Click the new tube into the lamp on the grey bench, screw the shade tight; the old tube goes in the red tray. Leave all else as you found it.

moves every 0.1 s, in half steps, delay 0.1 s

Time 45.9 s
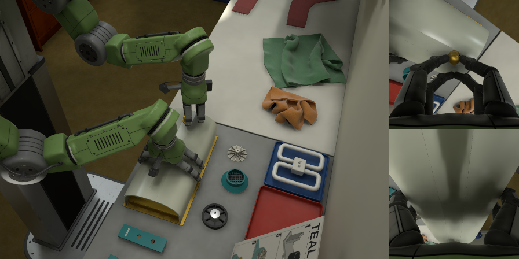C550 R490718401507598520405500532126t518414639i518584640m482582641r482416640e412670371 L504702433500600500466500594016t518516646i518484646m482495642r482506642e436662462

L488496516500378503500e487496505
L483496513500378500500e484500506
L481498509500380500500e483502507
L481498506500380500500e485502507
Re500500500 L480496503500384500500e487510505
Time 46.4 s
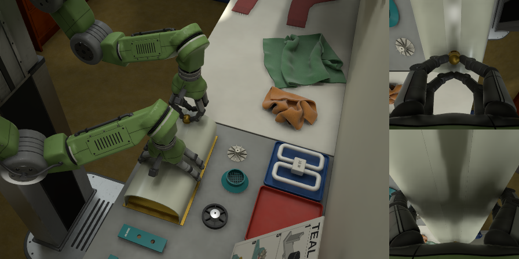C550 R490718401507598520405500532126t518414639i518584640m482582641r482416640e412670371 L501702436500600500401500516016t518516646i518484646m482495642r482506642e433662464

L484496501500408500500
L488498499500438500500
L494498498500468500500
Lt500485494i499522491m500510495r500490495
Rr500571506 Li499522491
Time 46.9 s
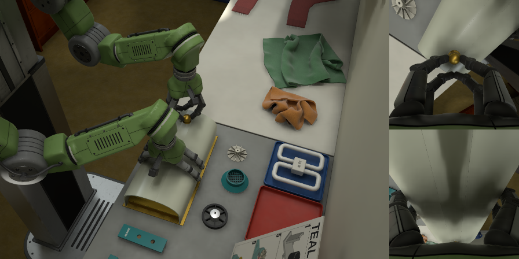C550 R490718401507598520405500532126t518414639i518584640m482582641r482416640e412670371 L498702436500600500406500467016t518516646i518484646m482495642r482506642e432664465

L499498502i499522491
Lt500489495i499516493m500508496r500492496
L499498502498504499500t500496499i500506498m500503499r500497499
L500498500498510499500t500501500i500499500m500499500r500501500
L502498501500522500500t500501500i500499500m500499500r500501500
L504498501500538500500t500501500i500499500m500498500r500502500
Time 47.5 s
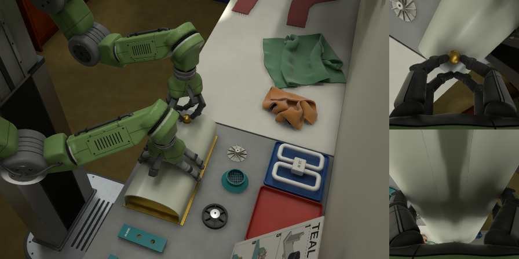C550 R490718401507598520405500532126t518414639i518584640m482582641r482416640e412670371 L499702436500600500403500474020t518518647i518482646m482493643r482507643e432664464

L509500501500568500500t500502500i500498500m500498500r500502500
L514500501500596500500t500504499i500497499m500497500r500503500
L517500497500612500500t500503499r500503500
Ri500453509r500572505 L515498493500616500500t500501500i500498500m500493502r500507502
Re500502500 L513498489500616500500m500491503r500509503e510474497
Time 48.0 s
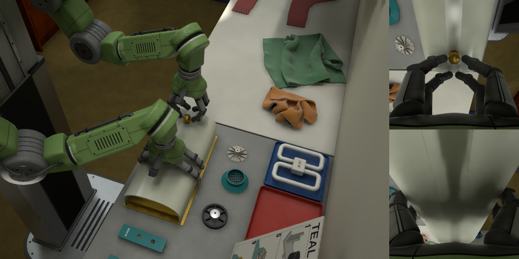C550 R490718401507598520405500532126t518414639i518584640m482582641r482416640e412670371 L502702436500600500415500552027t518522646i518479646m482489643r482512643e434661463

L509498487500616500500t500500501m500491503r500508503
L508500486500616500500m500494502r500506502
L504500484500616500500m500496501r500504501
L501498481498614499500
L498498482498614499500
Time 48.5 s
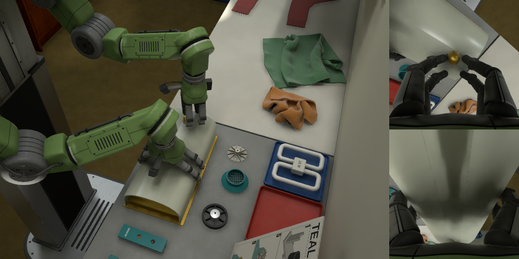C550 R490718401507598520405500532126t518414639i518584640m482582641r482416640e412670371 L504701432500600500500500600027t518522647i518478646m482479646r482521646e436655463

L494500484500614500500
Re500502500 L491500486500616500500e496476502
Re500504500 L489498487500616500500e492474504
L485498489498616499500
L483500493498616499500e488494506
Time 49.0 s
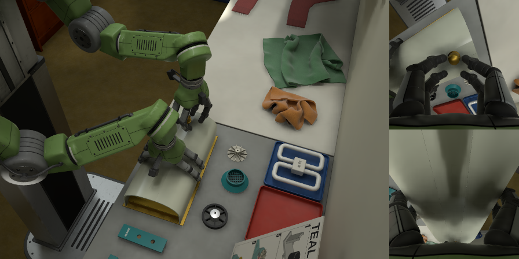C550 R490718401507598520405500532126t518414639i518584640m482582641r482416640e412670371 L502701428500600500585500552027t518522647i518478646m482479646r482521646e435650463

L481500496500614500500e487500508
L481498499500614500500e487502508
L482498502500616500500e486500509
L484500506500614500500e484500508
L483500510500616500500e484500508
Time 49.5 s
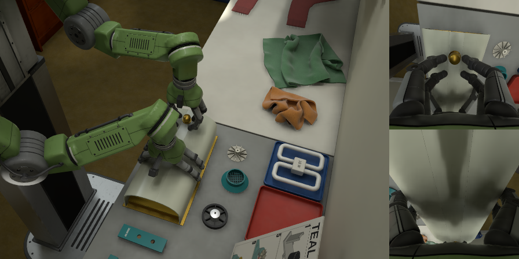C550 R490718401507598520405500532126t518414639i518584640m482582641r482416640e412671371 L498702428500600500589500455027t518522647i518478646m482479646r482521646e431650465

L486500512500614500500e484502508
L489500515500616500500e485502507
Ri500454510r500573505 L493500517500616500500e489502505
Re500496500 L494500518500616500500e490508503
L497500518500614500500e494508501
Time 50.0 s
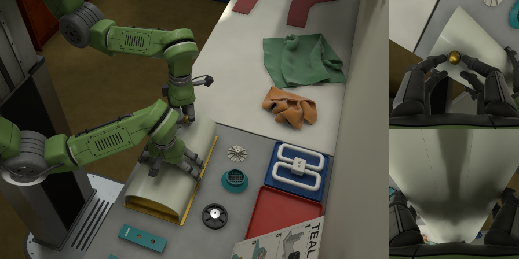C550 R490718401507598520405500532126t518414639i518584640m482582641r482416640e412671371 L495702432500600500508500400027t518522647i518478646m482479646r482521646e428651467

L503498517500610500500e496500499
L503500512500588500500e498492499
L504500508500560500500
L501500506500530500500
L499500502500512500500
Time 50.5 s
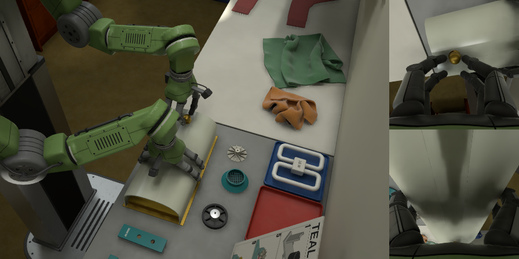C550 R490718401507598520405500532126t518414639i518584640m482582641r482416640e412670371 L496702434500600500445500417027t518522647i518478646m482479646r482521646e427650467

hold
hold
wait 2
L500498500500498500500t500494499i500504500m500504500r500496500
L500498500500496500500t500494499
L498500499500496500500t500496500i500504500m500504500r500496500
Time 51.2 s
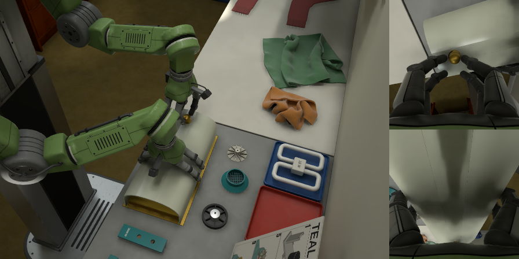C550 R490718401507598520405500532126t518414639i518584640m482582641r482416640e412670371 L496701434500600500445500417021t518518646i518481646m482481646r482519646e427650467

L498500499500494500500t500498499i500503499m500503499r500497499
L498500499500492500500t500490496i500513495m500513495r500487495
L498500499500484500500t500483493i500523490m500522490r500478490
Ri499455509m500429504 L498498496500464500500t500482492i500524489m500521490r500479490
L496498492500440500500t500482492m500514494r500486494
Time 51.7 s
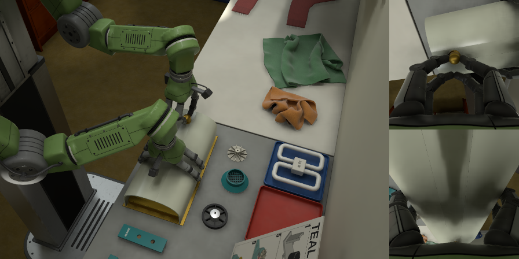C550 R490718401507598520405500532126t518414639i518584640m482582641r482416640e412670371 L496702434500600500457499410016t518516646i518484645m482495641r482506641e427651467

L497498488500412500500t500484494i500520492m500510496r500490496
L499498484501392498500t500486494i500518493m500507497r500493497
L502498484500380500500t500488495i500515494m500505498r500495498
L504498484500378500500t501490497i500512496m500502500r500498500
L508498486500378500500t501491497i500510497m500500501r500500501
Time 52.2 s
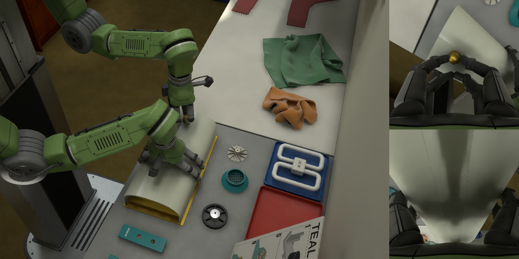C550 R490718401507598520405500532126t518414639i518584640m482582641r482416640e412670371 L496702430500600500546500411016t518517646i518484646m482494643r482506643e430656466

Rt501526508r499574504 L511498488500378500500t500492498i500508498m500499501r500501501
L514500491500378500500t500494498i500505498m500497501r500503501
L516500494502378501500t500495498i500504499m500496501r500505501
L518500498502378501500t501496498i500503499m500495501r500505501
Re500502500 L518500503500378500500t501497499i500502499m500495501r500505501e517508490
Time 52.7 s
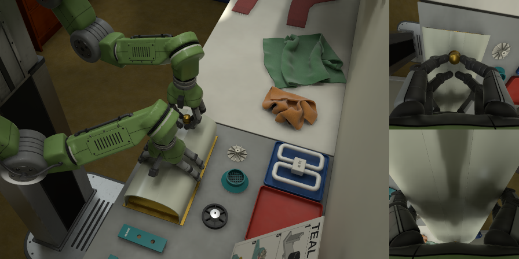C550 R490718401507598520405500532126t519415639i518584640m482582641r482416640e412670371 L500701427500600500600500498018t518517647i518483646m482489644r482511644e435661463

L515498506500378500500r500503501e512502494
L513498509500378500500t500495498i500507497m500502499r500498499e511498495
L513500512500380500500t500492497i500511496m500507498r500493498e507500497
L512500514500378500500t500491497i500512496m500508497r500492497e504500498
L508498516500378500500i500513496r500494498e500500500
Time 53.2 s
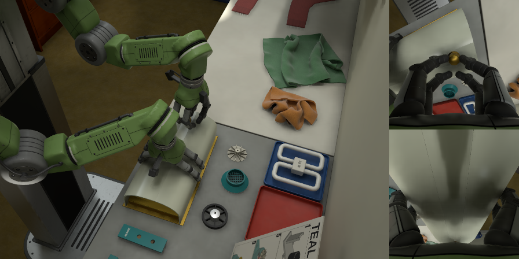C550 R490718401507598520405500532126t519414639i518584640m482582641r482416640e412670371 L504702430500600500549500587017t519516646i518483646m482492643r482508643e438661462

Re500502500 L504498518500378500500i500511496m500502499r500498499e496496502
L500498520500378500500t500494498i500509497m500498501r500502501e492498504
L496500519500378500500t500496499i500506499m500496502r500504502e492502504
L493500517501380498500t500497499i500504499m500495502r500505502e489504505
L489500515502378501500t500498499i500504499m500495502r500505502e485500507
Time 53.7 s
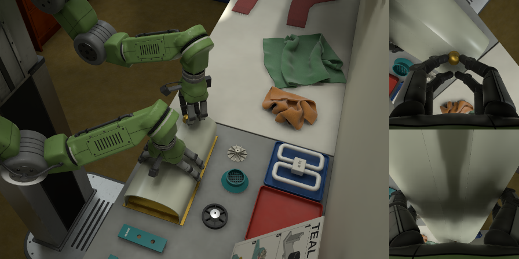C550 R490718401507598520405500532126t519415639i518584640m482582641r482416640e412671371 L503701434500600500447500585018t519516647i518482647m482490644r482510644e436661463

L486500512500378500500t500499499i500503499m500496501r500504501e485498507
L485498511500378500500m500497501r500503501e483500507
L481500509500380500500t499497499i500505498m500500499r500500499e483502507
L482500504500384500500t499493498i500509497m500505498r500495498e485504507
Ri500456509r500575504 L484500501500408500500t500490497i500513495m500509496r500491496
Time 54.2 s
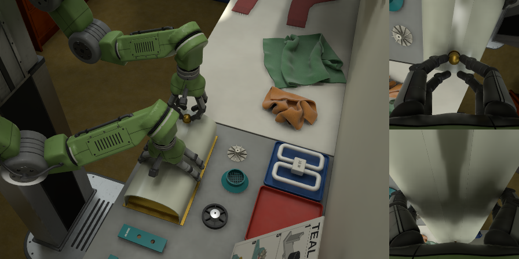C550 R490718401507598520405500532126t519415639i518584640m482582641r482416640e412671371 L500701436500600499400500496018t518517646i518483646m482488644r482513645e432662464

L488498499500438500500t500489496i500515494m500510496r500490496
L494492501502468501500t500491496i500514495m500506498r500494498
L499484502t500493497i500511496m500500501r500499500
L499474502t500495499i500507498m500496502r500504502
L497468500t500497499i500504499m500494502r500506502
